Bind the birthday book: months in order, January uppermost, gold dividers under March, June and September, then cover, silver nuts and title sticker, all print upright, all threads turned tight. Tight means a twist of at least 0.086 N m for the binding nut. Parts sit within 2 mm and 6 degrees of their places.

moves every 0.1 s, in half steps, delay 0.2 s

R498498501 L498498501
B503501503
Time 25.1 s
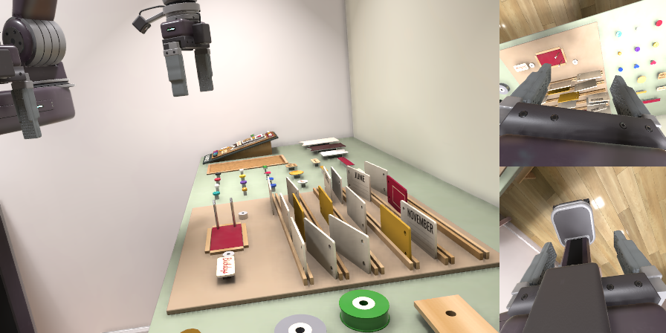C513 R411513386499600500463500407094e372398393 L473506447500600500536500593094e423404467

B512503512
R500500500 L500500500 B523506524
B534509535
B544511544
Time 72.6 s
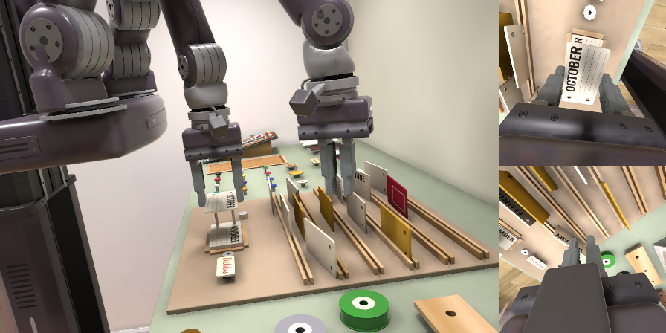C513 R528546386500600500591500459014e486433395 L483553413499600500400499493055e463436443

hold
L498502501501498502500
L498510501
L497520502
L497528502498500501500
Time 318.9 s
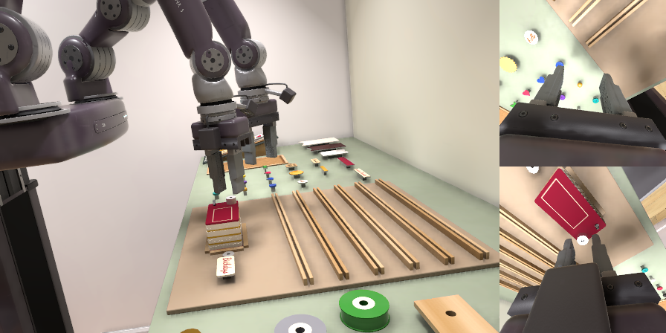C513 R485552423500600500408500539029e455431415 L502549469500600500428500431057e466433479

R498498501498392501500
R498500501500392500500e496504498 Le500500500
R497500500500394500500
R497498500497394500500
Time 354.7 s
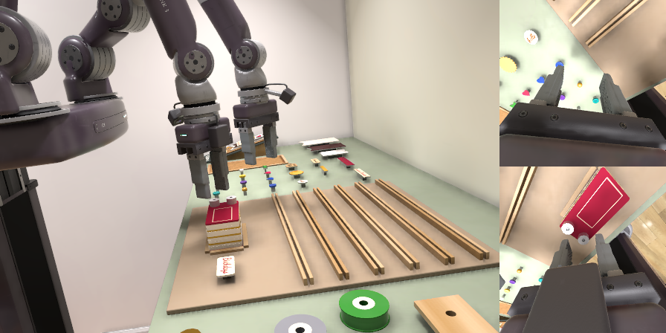C513 R477551422500600500448500415040e451429415 L502549469500600500428500431057e466433479

R497498500500392500500
R498498501498394501500
R498498501498394501500
R498500501500396500500
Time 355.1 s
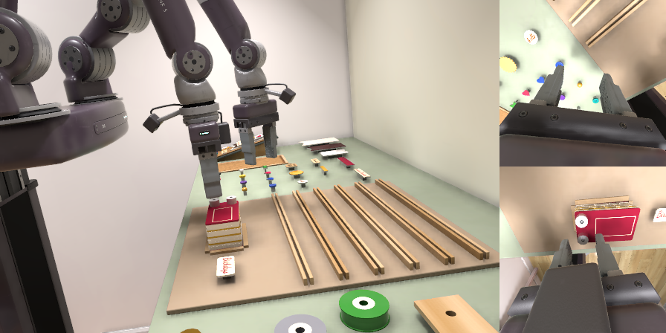C513 R477551422500600500527500404040e450429415 L502549469500600500428500431057e466433479

R499500498500416500500
R499498493499436498500
R502498473499450498500
R506498449500460500500
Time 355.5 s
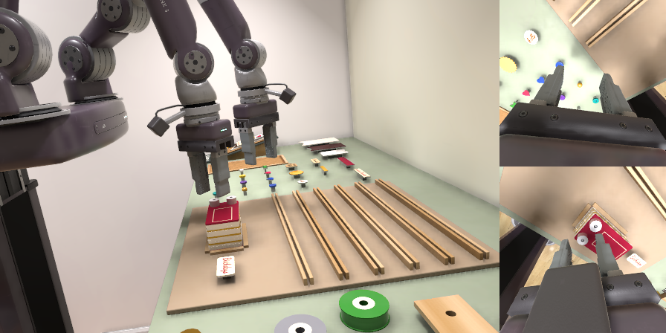C513 R477551422500600500583500444040e451429415 L502549469500600500428500431057e466433479

R510498423500464500500e501504453 Le502500499
R514498402499464498500
R512498393497464500500
R512498393497464500500
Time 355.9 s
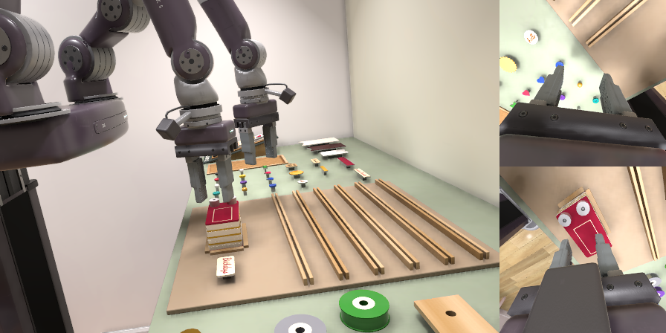C513 R480551409500600501596500473040e452429409 L502549469500600500428500431057e466433479

R511500402497466500500
R510504416497472500500
R507516441497482500500
R504530466497490500500
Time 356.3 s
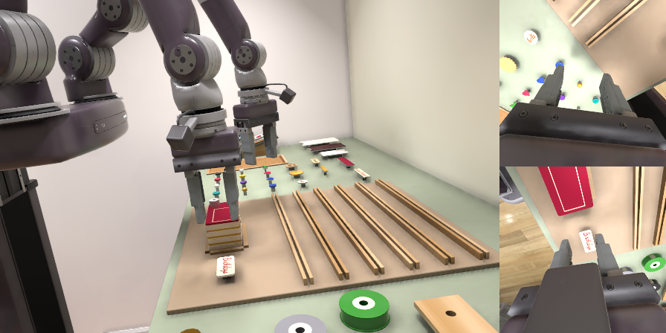C513 R483552387500600501600500499040e453431395 L502549469500600500428500431057e466433479

R500538487497494500500
R499536498
R498522501
R498510501
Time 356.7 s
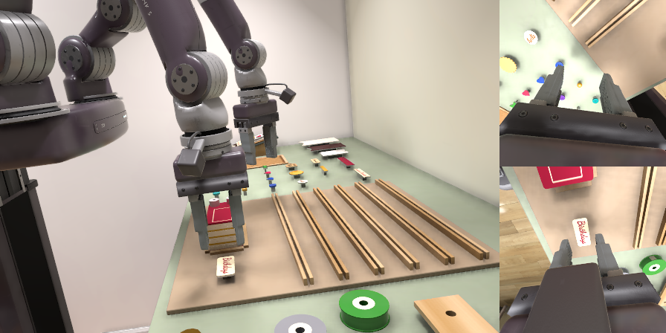C513 R484559380499600501600501507040e457436389 L502549469500600500428500431057e466433479

hold
hold
hold
hold
R497506502500502500500
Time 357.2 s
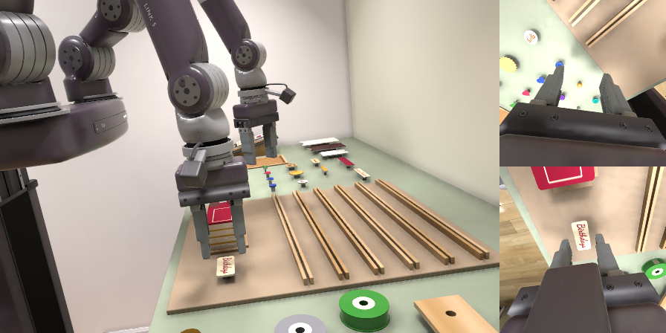C513 R484561380500600500600500507040e459439389 L502549469500600500428500431057e466433479

R495514504
R497520502499502498500
R497522502
R497516502
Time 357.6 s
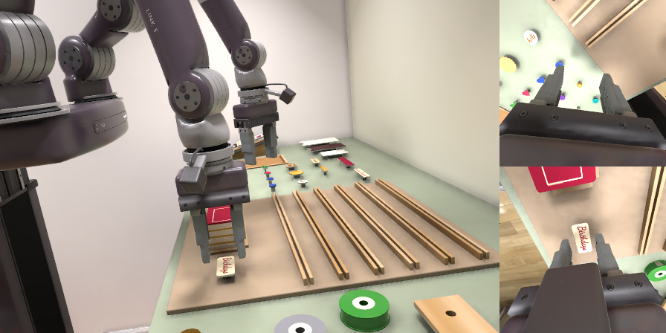C513 R484564380500600500600500506040e459440388 L502549469500600500428500431057e466433479

R498508501
hold
hold
R497498500500500500460
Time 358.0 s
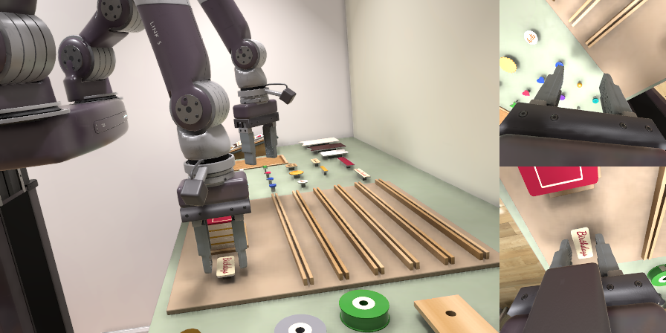C513 R484567381500600500600500506040e461443388 L502549469500600500428500431057e466433479

hold
hold
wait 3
R498484501
R498464501
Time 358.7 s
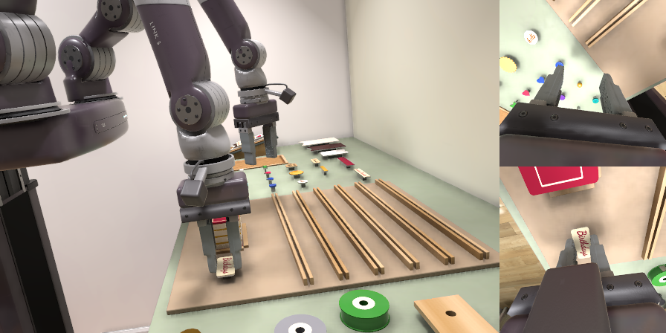C513 R484567380500600500600500506025e461443388 L502549469500600500428500431057e466433479

R497444502
R496436508
R496450524
R496472547
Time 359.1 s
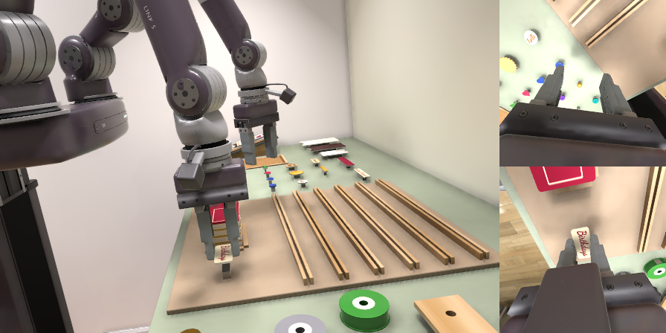C513 R484560380501600499600499506025e458438389 L502549469499600500428500431057e466433479

R496490575
R495500596503498500500
R494502599
R493502587
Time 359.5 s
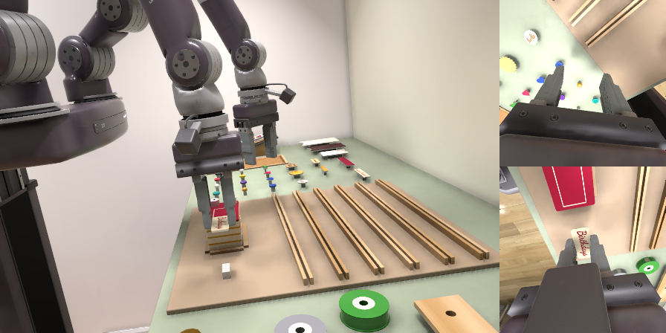C513 R483553390500600499600500506025e455432396 L502549469500600501428500431057e466433479

R495502561
R496502534
R497500515
hold
